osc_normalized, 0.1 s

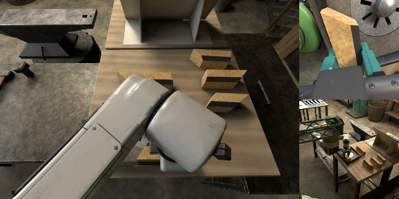R 565 162 924, 2 0 -100, 99 11 2, 47. Base. Head 6 62. Camera 506 202 1323, 47 5 -88, 11 -99 0

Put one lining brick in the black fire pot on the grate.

[-0.003, 0.000, -0.011, 0.000, 0.000, 0.000, -0.28, 0.000, 0.000, 0.000, 0.000, 0.000]
